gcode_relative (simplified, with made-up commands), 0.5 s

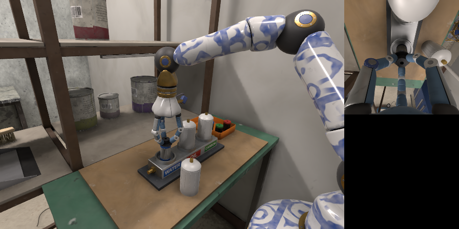R 535 69 150, 0 1 -100, -90 43 1, 24, tips 0 -20 147, 18 10 147, -18 11 147. Base. Camera 151 445 460, 64 -67 -38, -72 -70 3

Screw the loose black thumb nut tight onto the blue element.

G91 G1 X0.1 Y0.2 Z0.5 A0.0 B0.0 C-40.0 S4.8
M100 (thumb) 0.0 16.2 -8.3
M100 (index) -20.3 -10.9 -12.3
M100 (middle) 19.2 -12.1 -11.6
